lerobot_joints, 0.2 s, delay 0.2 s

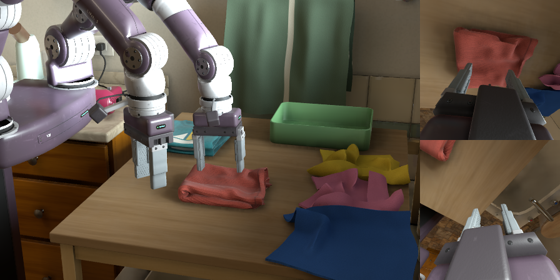R joints 11 20 20 94 0 46 -62, 457 -268 940, 0 0 -100, 77 -64 0, 49. L joints -26 51 -1 80 -2 46 117, 523 -28 874, 6 0 -100, 100 0 6, 78. Torso joints 652. Base. Camera 850 -1221 1383, -26 90 -34, 96 28 -1
{"right_j1.pos": 11.3, "right_j2.pos": 19.6, "right_j3.pos": 19.5, "right_j4.pos": 94.2, "right_j5.pos": 0.3, "right_j6.pos": 46.4, "right_j7.pos": -61.7, "right_grip.pos": 52, "left_j1.pos": -25.7, "left_j2.pos": 51.1, "left_j3.pos": -0.7, "left_j4.pos": 80.4, "left_j5.pos": -2.0, "left_j6.pos": 45.8, "left_j7.pos": 117.2, "left_grip.pos": 83, "t1.pos": 651.7, "forward.pos": 0.0, "left.pos": 0.0, "turn_left.pos": 0.0}

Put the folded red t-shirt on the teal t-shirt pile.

{"right_j1.pos": 11.3, "right_j2.pos": 19.6, "right_j3.pos": 19.5, "right_j4.pos": 94.2, "right_j5.pos": 0.3, "right_j6.pos": 46.3, "right_j7.pos": -61.6, "right_grip.pos": 52, "left_j1.pos": -28.6, "left_j2.pos": 40.9, "left_j3.pos": 3.2, "left_j4.pos": 93.6, "left_j5.pos": -4.0, "left_j6.pos": 37.2, "left_j7.pos": 121.8, "left_grip.pos": 65, "t1.pos": 651.7, "forward.pos": 0.0, "left.pos": 0.0, "turn_left.pos": 0.0}
